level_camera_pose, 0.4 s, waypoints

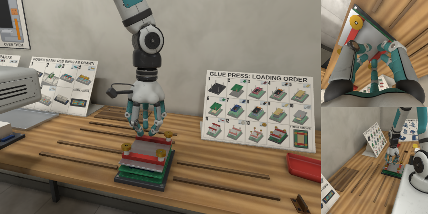R -34 242 509, 0 100 0, 49 0 87, 34, tips 0 -25 147, 24 -8 146, 14 21 147, -15 20 146, -24 -8 147. Base. Camera 361, 1 32 95, 100 -4 0
R491561377500600500549500587034t500500500i500500500m500500500r500500500l500500500 B500500500

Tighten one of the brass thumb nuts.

R489561382500600500463500593034t500501500i499501500r500499500
